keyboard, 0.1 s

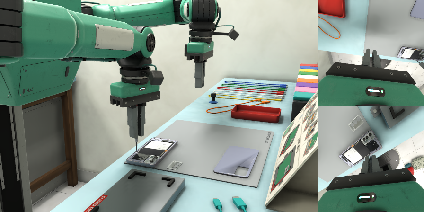R -52 275 784, 1 100 0, -74 1 -67, 8. L 120 206 1019, 0 100 0, -40 0 -92, 8. Base. Camera 337, 0 26 97, 100 0 0

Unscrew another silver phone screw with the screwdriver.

R> w1 q12 x8
